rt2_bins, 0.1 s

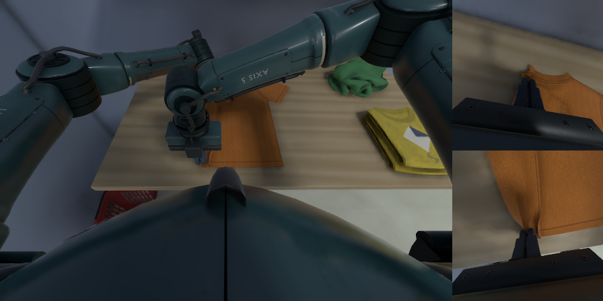R 342 66 797, 1 0 -100, 1 -100 0, 4. L 718 66 799, 70 -1 -71, 0 -100 1, 4. Base. Head 0 55. Camera 100 0 1182, 57 0 -82, 0 -100 0

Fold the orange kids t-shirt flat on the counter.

0 128 128 130 129 129 128 255 128 128 130 128 126 127 255 128 128 128 128 128
